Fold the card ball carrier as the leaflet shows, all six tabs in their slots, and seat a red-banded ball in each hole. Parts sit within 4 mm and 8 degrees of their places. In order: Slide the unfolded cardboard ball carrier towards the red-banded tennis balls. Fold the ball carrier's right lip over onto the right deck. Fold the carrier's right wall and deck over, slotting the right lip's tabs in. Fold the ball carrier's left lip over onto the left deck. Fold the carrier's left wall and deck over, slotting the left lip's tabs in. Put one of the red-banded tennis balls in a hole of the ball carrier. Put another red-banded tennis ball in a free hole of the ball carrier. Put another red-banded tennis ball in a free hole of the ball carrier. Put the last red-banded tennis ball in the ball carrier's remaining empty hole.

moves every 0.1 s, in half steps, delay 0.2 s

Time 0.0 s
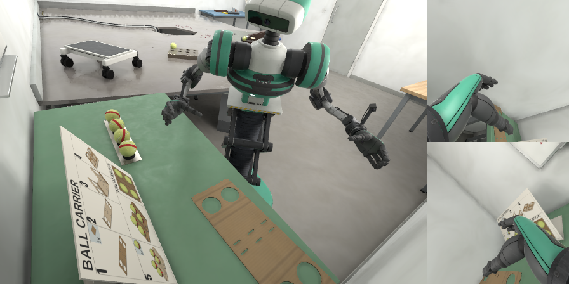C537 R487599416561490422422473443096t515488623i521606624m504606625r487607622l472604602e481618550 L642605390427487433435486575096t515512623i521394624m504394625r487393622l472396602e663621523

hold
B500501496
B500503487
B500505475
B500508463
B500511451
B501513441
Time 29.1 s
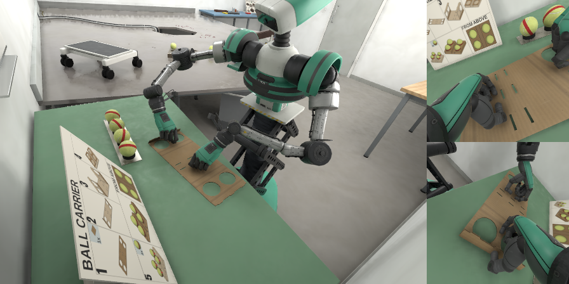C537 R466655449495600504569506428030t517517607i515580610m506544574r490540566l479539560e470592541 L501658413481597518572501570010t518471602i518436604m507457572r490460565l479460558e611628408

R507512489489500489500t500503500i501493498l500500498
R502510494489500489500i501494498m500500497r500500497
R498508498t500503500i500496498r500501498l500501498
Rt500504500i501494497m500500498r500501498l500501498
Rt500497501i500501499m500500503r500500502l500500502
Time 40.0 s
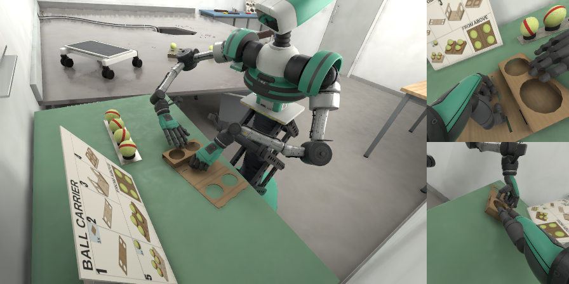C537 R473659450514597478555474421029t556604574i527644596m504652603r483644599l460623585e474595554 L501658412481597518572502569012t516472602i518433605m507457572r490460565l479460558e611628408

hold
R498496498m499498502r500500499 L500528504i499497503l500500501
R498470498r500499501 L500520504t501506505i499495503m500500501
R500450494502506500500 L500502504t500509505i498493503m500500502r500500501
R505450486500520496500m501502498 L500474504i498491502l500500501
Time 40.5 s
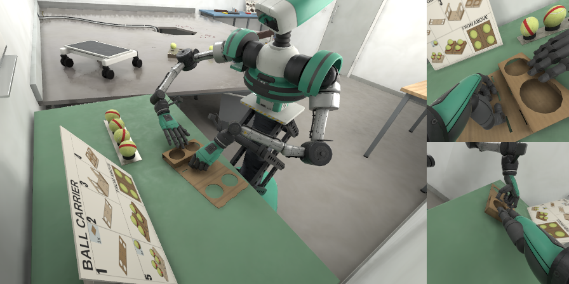C537 R473659450514597479555475421029t556604574i527644596m503652603r482646596l460623585e474595554 L501658412481597518572501569012t516472602i518433605m507457572r490460565l479461558e611628408

R514460477499532492500 L506454500500506500500t500509503
R518464475497538492500m501502498 L517454485496520502500i500497500
R520468474497538492500e499476514 L528472474494532502500t500501500
R518474475498538494500 L530480468492538503500
R518480475498538494500 L530484468492538503500
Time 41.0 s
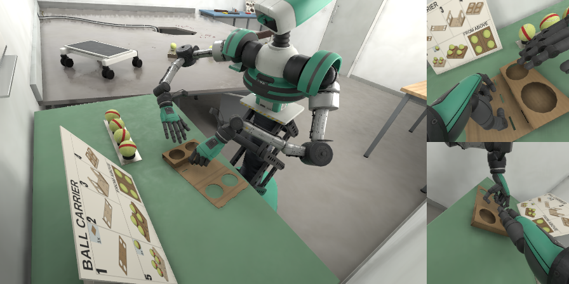C537 R476646445513596475533472410029t556604574i527644596m504653603r482645597l460623585e473589558 L503650411484597518578501562027t517482607i516424607m507457574r490460566l478461560e614624404

R518486477497538492500 L530488470494538504500
R520490474497538490500 L530490470494538504500
R522496474497536492500 L530492470494538502500
R522498474497536492500 L530494468494538502500
R520500474495538492500 L530498468494538502500
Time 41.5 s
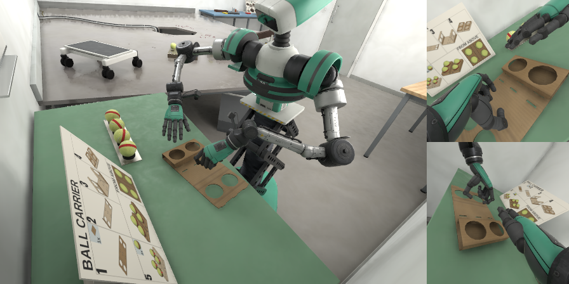C537 R480642439510595470502470405030t556604574i527644596m504653602r482645597l460623585e473587559 L510647403486598517594507534026t516482607i517424607m507457574r490460566l478461560e624617398

R518500475496540494500 L532500469494536502500
R516500475498540494500 L532502469492536503500
R518500473498538494500 L530504470492538503500
R518502473498538494500 L530506470494538502500
R518502475497538492500 L530506470494538502500
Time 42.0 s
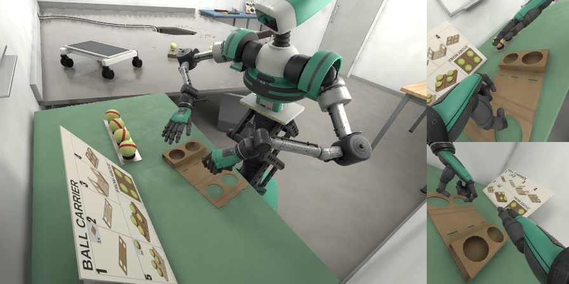C537 R485641431505593464465468412030t556604574i527644596m504653602r482645597l460623585e475599553 L519646394490598514599511497026t516482607i517424607m507457574r490460566l478461560e632608393

R520500474497538492500 L530508470492538503500
R520500474498538494500 L530510470492538503500
R520502472498538494500 L530510470492538503500
R516502477500532496500e518536444 L530512470494538502500
R509502487500518498500 L530516470494538502500
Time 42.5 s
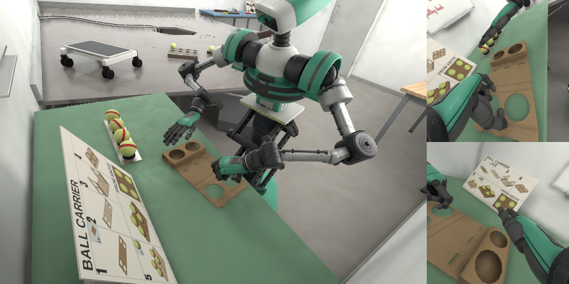C537 R490641425499592461437469428030t556604574i527644596m504653602r482645597l460623585e479610543 L526648387491599512593512466026t516482607i517424607m507457574r490460566l478461560e633607392

L530518470492538503500
L530518470492538503500
L526516476494532500500
L515510487496518500500
hold
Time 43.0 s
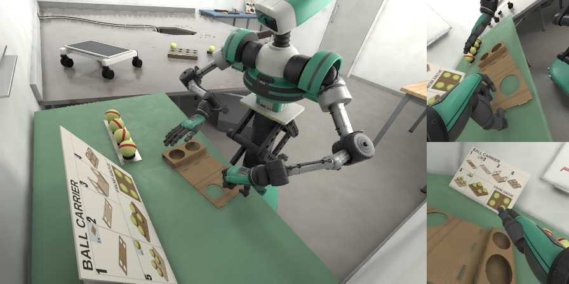C537 R492641421495592460427470439030t556604574i527644596m504653602r482645597l460623585e482615536 L534652378492599508575512435026t516482607i517424607m507457574r490460566l478461560e630607391

hold
hold
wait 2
R504498502
R504498504
hold
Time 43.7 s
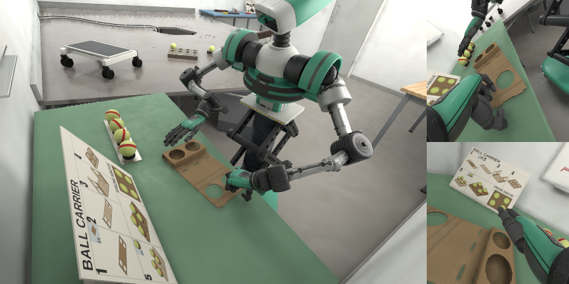C537 R492641421495592460427470439030t556604574i527644596m504653602r482645597l460623585e482615536 L536653377492599507570511429026t516482607i517424607m507457574r490460566l478461560e628607391

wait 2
Ri499499502
Rt502495505i495487514m500488511r500496504
Rt499482511i490456529m499444524r501469520l501489510
Rt490469513i491426528m501404500r505419514l507452519
Rt477459506i496423512m502412464r507405473l515423496
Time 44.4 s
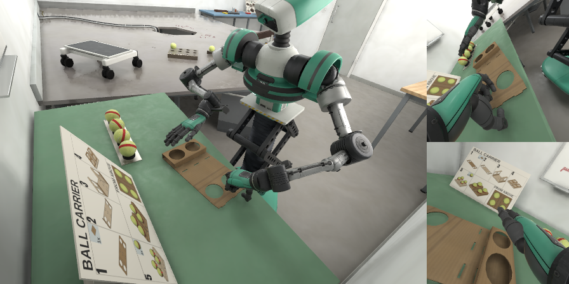C537 R492641422495592460427470439027t556603576i525640601m504650606r482644598l460623585e482615536 L536653377492599507570511429026t516482607i517424607m507457574r490460566l478461560e628607391

Rt470458495m502454450r506436451l514435465
Rt478471493i500482497r503480461l518472459
Rt490487496i500496499r501498486l504496478
Rt495497499i501497499r500500494l501499493
R498506500t499498499m500500499r500500496l500500497
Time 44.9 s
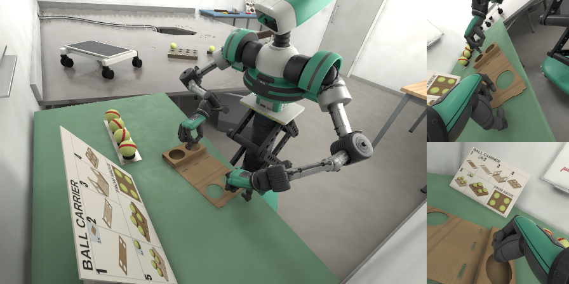C537 R492641422495592460427470439000t528548583i517551626m506544577r490540573l478539567e482615536 L536653377492599507570511429026t516482607i517424607m507457574r490460566l478461560e628607391

R488526505t498499499
R485540509
R488540507
R496532502
R498534504i500499500
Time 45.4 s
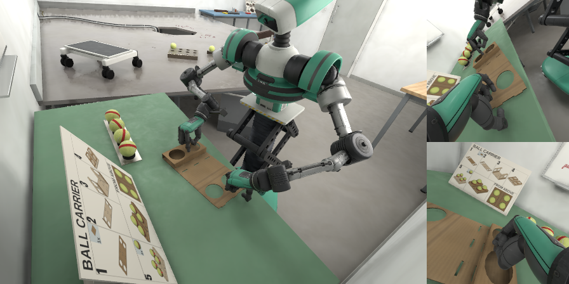C537 R490646423495592460427470439000t522544581i518548624m506544574r490540566l478539559e483616539 L536653377492599507570511429026t516482607i517424607m507457574r490460566l478461560e628607391

R498536502
R498536502506502498500i499499500
R498534502i499501500
hold
R496532502i499502501
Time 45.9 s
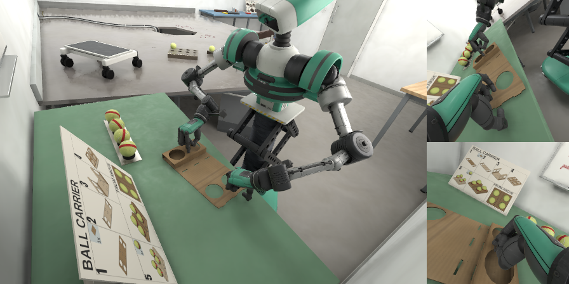C537 R490647423494591458427468440000t521544581i517547624m506544574r490540566l478539559e483617539 L537653377492599507570511429026t516482607i517424607m507457574r490460566l478461560e628607391

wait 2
Ri499503501
R496530502 L496504494
L491506491
R496528502 L489506491
L489506491
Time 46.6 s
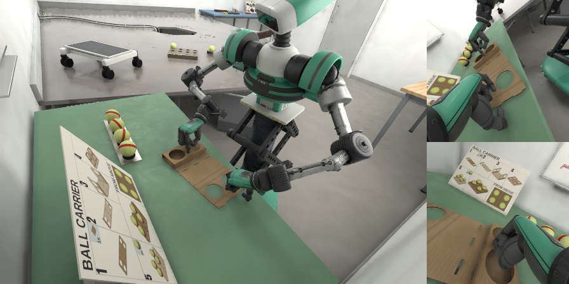C537 R490646423494591458427468440000t521544581i517548625m506544574r490540566l478539559e483617539 L536653377492599507570511429026t516482607i517424607m507457574r490460566l478461560e628607391

L491508493
L496508496
L498510496
L498510496
L496510498
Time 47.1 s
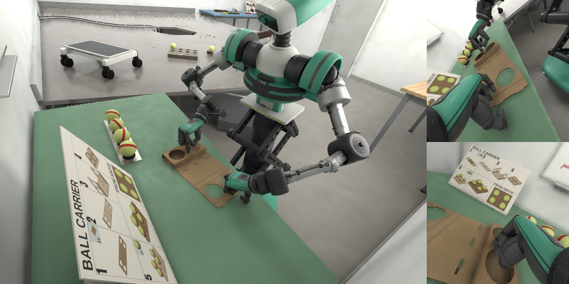C537 R490646423494591459427468440000t521544581i517548625m506544574r490540566l478539559e483617539 L535655375492599507570511429026t516482607i517424607m507457574r490460566l478461560e626608391

L498510498
L498510498
L498510498
L498502498
Ri499501500
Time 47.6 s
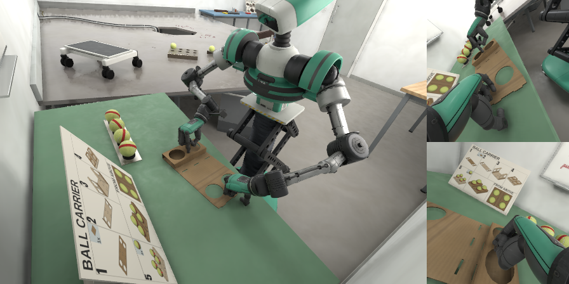C537 R490646423494591459427468440000t521544581i517548625m506544574r490540566l478539559e483617539 L535657375492599507570511429026t516481606i517424607m507457574r490460566l478461560e626608391

hold
L496502498
Ri499502501
Ri499503501
hold
Ri499501500 L494502502
L492502505
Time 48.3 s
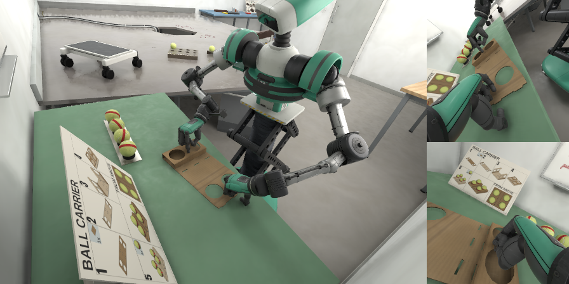C537 R490646423494591459427468440000t522544581i517548625m506544574r490540566l478539559e483617539 L535657375492599507570511429026t516481607i517424607m507457574r490460566l478461560e626608391

L490504505
Ri499503501 L490504505
L488504507
L488502507
Ri499501500 L488502507
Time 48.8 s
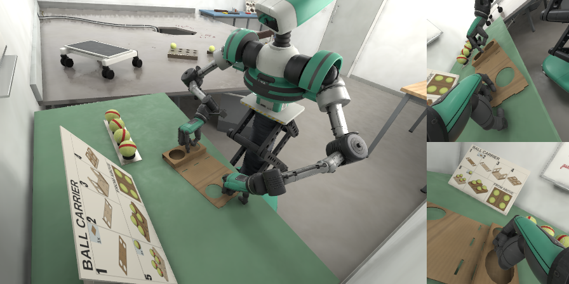C537 R490646423494591459427468440000t522544581i517549625m506544574r490540566l478539559e483617539 L534657377492599507570511429026t516481606i517424607m507457574r490460566l478461560e625609392

L490502507
Ri499502500 L490504507
Ri499503501 L490504505
Ri500499500 L498502498
Ri499504501
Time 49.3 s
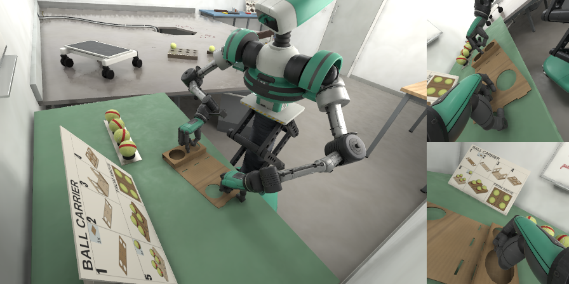C537 R490646423494591459427468440000t522544581i517549624m506544574r490540566l478539559e483617539 L532657379492599507570510429027t516482607i517424607m507457574r490460566l478461560e624609392

Ri499501500
Ri499502500
Ri500498499
Ri500497499
Ri500496499
Ri499500500 L494500500
Ri500498499 L492494503
Ri500497499 L492484503t500499499
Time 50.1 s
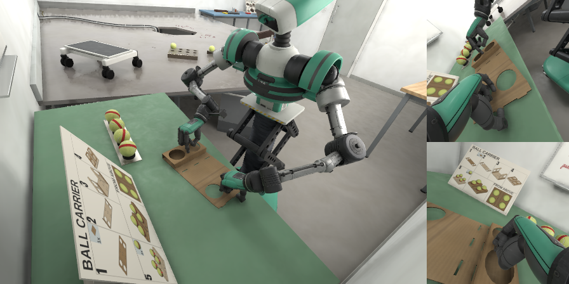C537 R490646422494591459427468440000t522544581i517548624m506544574r490540566l478539559e483617539 L532657378492599507570511429026t516482607i517424607m507457574r490460566l478461560e624609392

Ri501492497 L492478503
Ri501495498 L492472505
Ri501493497 L491466509
Ri501493497 L487462511
Ri501492497 L483460513
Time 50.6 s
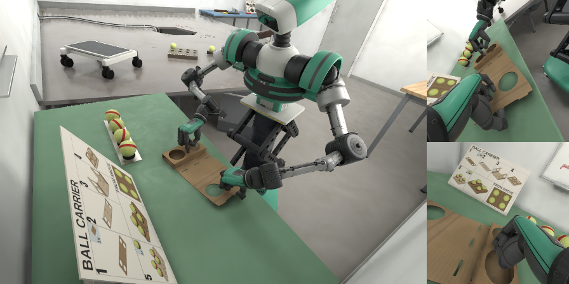C537 R490646422494591459427468440000t522544581i517547624m506544574r490540566l478539559e483617539 L531652379492599507570511429027t517483607i517424607m507457574r490460566l478461560e624608391

Ri502491496 L479460518t500497498
Ri502490496 L478460522
Ri502488495 L474464526
Ri501489495 L468466531t500497498
Ri501490495 L465472535
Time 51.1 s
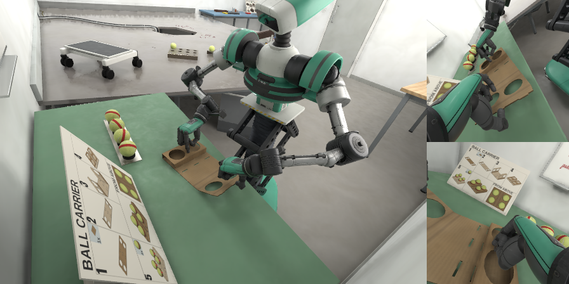C537 R489646423494591459427468440000t522544581i519545623m506544574r490540566l478539559e483616539 L529642381492599507570510430027t517483606i517424607m507457574r490460566l478461560e623606390

Ri502489495 L465476535t499499499
Ri502491495 L489484509t499502501
Ri502492496 L524502472
L546534450504500504500
Ri500491496 L548566448506500506500
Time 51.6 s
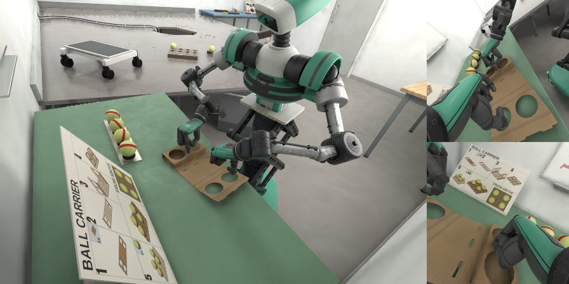C537 R489646422494591458427468440000t521544581i518544623m506544574r490540566l478539559e483617539 L523635387492599507570510429025t516481606i517424607m507457574r490460566l478461560e620605389

Ri498493496 L537578457509500507500
L524574472509502509500
Ri499493496 L509558487511500511500e505516510
Ri502490496 L496540500513500511500
L489522509506500506500
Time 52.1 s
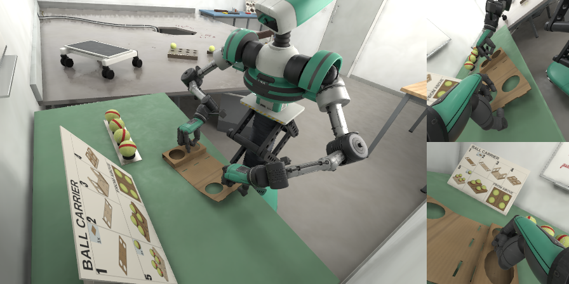C537 R490646422494591459427468440000t522544581i518544623m506544574r490540566l478539559e483617539 L533651377486598514569520430026t516481606i517424607m507457574r490460566l478461560e626609392

L485514513498500498500i500501500
Ri502491495 L489510511489500489500
L490508507485500485500
Ri501493496 L492506505483500483500
Ri500495497 L494506504481500481500i499499501
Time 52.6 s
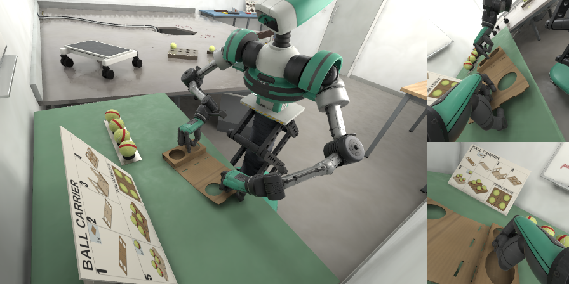C537 R490646422494591459427468440000t521544580i518543623m506544574r490540566l478539559e483617539 L531656380485598515568521430026t516481606i517425607m507457574r490460566l478461560e624611393

L494508502483500481500t501499500i499498502
L496508502483500483500
L496508502483500483500t500498499i499497504
L496510502483500483500i498496504
L496510502485500483500i498495505
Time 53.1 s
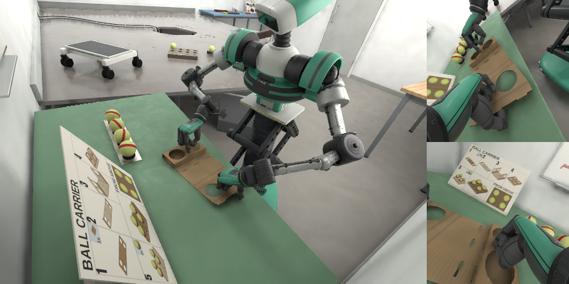C537 R490646422494591459427468440000t522544581i518545623m506544574r490540566l478539559e483617539 L530656380499600500570501429026t517483608i517427605m507457574r490460566l478461560e622608391

Ri501493497 L496508502487500487500t499497498
Ri501492497 L492508507491500491500t499497497i498494506
Ri501492496 L487506511i498493506
Ri502490495 L481506517i498491505
L478504522t500498497i498489505
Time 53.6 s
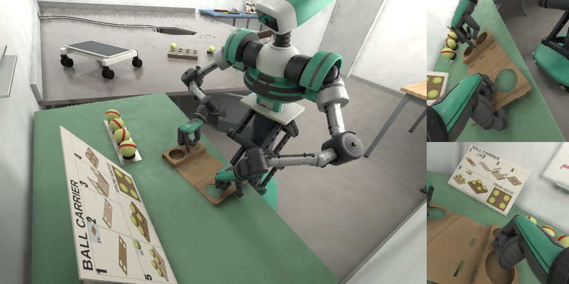C537 R490646422494591459427468440000t522544581i518545623m506544574r490540566l478539559e483617539 L530656380509599490569487429024t516482608i517429606m507457574r490460566l478461560e619607390

L478504522502500500500i497488504
L478504524504500504500
L481506519508500505500t500498498i498490502
L483506517511500509500t499499499i498489502
L483508517513500511500t499493498i500504499m500500498r500500499l501500499
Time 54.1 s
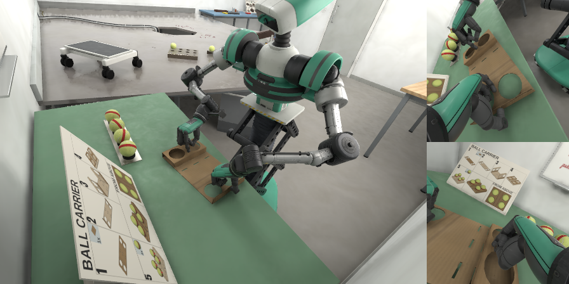C537 R489646423494591459427468440000t522544581i518542622m506544574r490540566l478539559e483616539 L526656383507599491570489429027t517482606i516424609m507457574r490460566l478461560e617608391

L485510515513502511500t500490498i502511497m500500497r500500497l501500497
L487510511513502511500t500494499i501508498m500500497
L492510505511500511500t501502501i500500499m500500501r500500501l500500501
L496508502509500507500m500500503
Lt500504501
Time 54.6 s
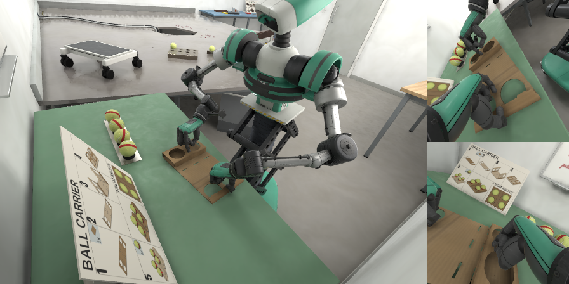C537 R489646423494591459427468440000t522544581i518542622m506544574r490540566l478539559e483616539 L523656387497600502570503429021t517478605i517428608m507456571r490460563l479460557e618611392

Li500499500
hold
Lt500503501
L502506496
L504498496t501504501
L507492491t501504501
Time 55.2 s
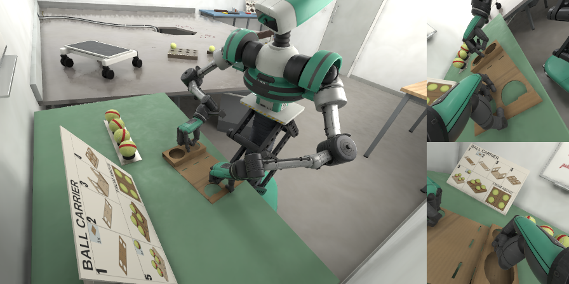C537 R489646423494591459427468440000t522544581i518542622m506544574r490540566l478539559e483616539 L523656387495600504570506429025t516481606i516425608m507456574r490460566l479461559e618611393

L511486487
L515482483
L517478481504500504500
L516474479509500507500t500499500
R506528502 L520474476509500507500t499498500
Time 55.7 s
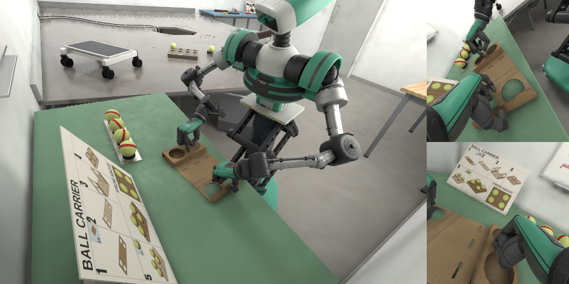C537 R489646423494591459427468440000t522544581i518541622m506544574r490540566l478539559e483616539 L526652384494600505570508429029t517484607i516425608m507456574r490460566l479461559e621609392

L522474474506500506500
L524474474504500504500t500498500
L537482459500500498500t500499499e521478490
L554496440496500494500e525474488
L571508432491492489500
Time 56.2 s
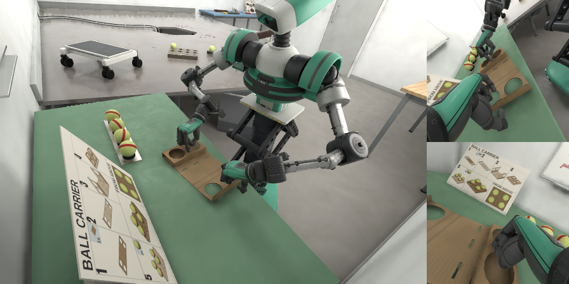C537 R489646423494591459427468440000t522544581i519541622m506544574r490540566l478539559e483616539 L532645378489599510569514429026t516482607i516425608m507456574r490460566l479461559e625607391

L580514440489484485500
L587522453486478481500
L588530465485478481500
L563526479489484487500
L527512490
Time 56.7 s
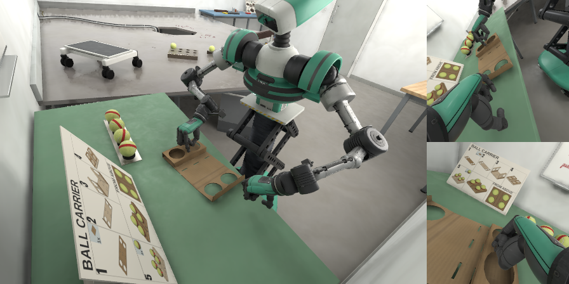C537 R489646423494591459427468440000t522544581i519541622m506544574r490540566l478539559e483617539 L555649363503600498579496439026t516482606i516425608m507456574r490460566l479461559e641599390

hold
hold
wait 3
L498504498
hold
L498502498
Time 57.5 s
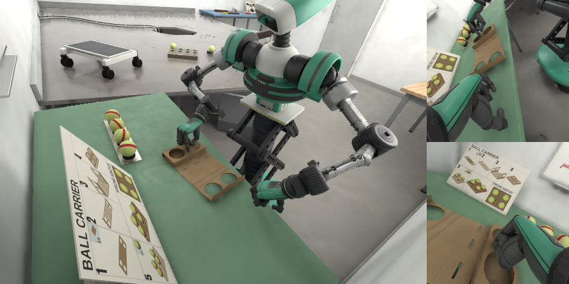C537 R489646423494591459427468440000t522544581i519541622m506544574r490540566l478539559e483617539 L559651361505600496581493442026t516482606i516425608m507456574r490460566l479461559e643598391

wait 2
Lt501499501i500499500
Lt520489504i499488505m499500510r500500502
Lt541470500i501465507m498483538r499497524l500502508
Lt547451486i504445495m497435548r495464552l495489534
Lt530440472i510450484m499402520r493412538l485450542
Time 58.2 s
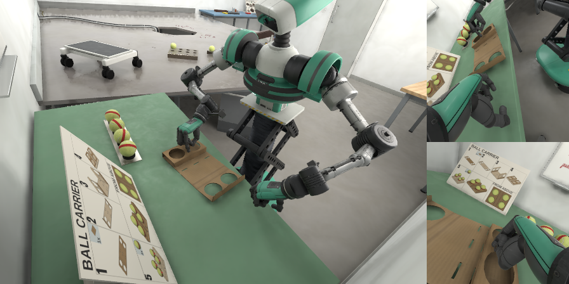C537 R489646423494591459427468440000t522544581i519541622m506544574r490540566l478539559e483617539 L559651361505600496581493442023t539470611i515408614m505455592r490461573l479461562e643598391

Lt499443467i509471484m500413486r494407507l480421517
Lt488464476i506489491r497437479l485437494
Lt489485489m500487489l494467482
Lt492495499i501499498m500496496r500492492l500489490
L498508498t495497500r500497497l502494494
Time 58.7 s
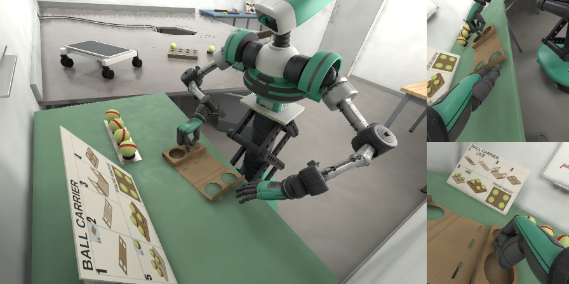C537 R489646423494591459427468440000t522544581i519541622m506544574r490540566l478539559e483617539 L559651361505600496581493442030t561398573i526357598m504349604r482358601l459383591e643598391

L492530499502502504500t496499501
L488544503504502506500
L485538507504502506500
L485522511
L487510511502500502500
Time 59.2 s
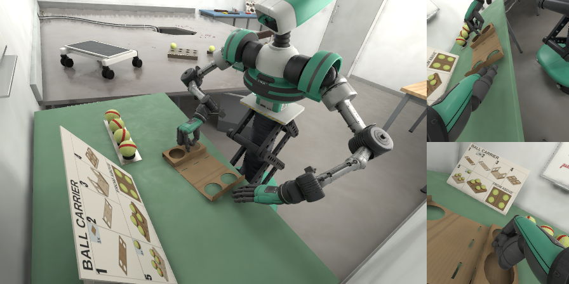C537 R489646423494591459427468440000t522544581i519541622m506544574r490540566l478539559e483617539 L557657362502600498581497441029t555396574i527357597m504347602r482355598l461377585e642600392

L489504509
L490502507
L492500507
Lm500499498
Lm500500499
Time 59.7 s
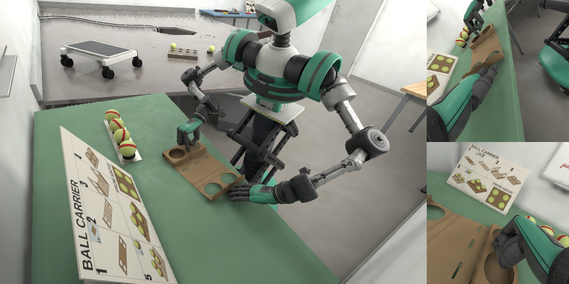C537 R489646423494591459427468440000t522544581i519541622m506544574r490540566l478539559e483617539 L554659365501600499581499441029t555396574i527357597m504347602r482355598l461377585e641602392

hold
hold
L489502509500500502500
L478502522502500502500
L465500535m501499499
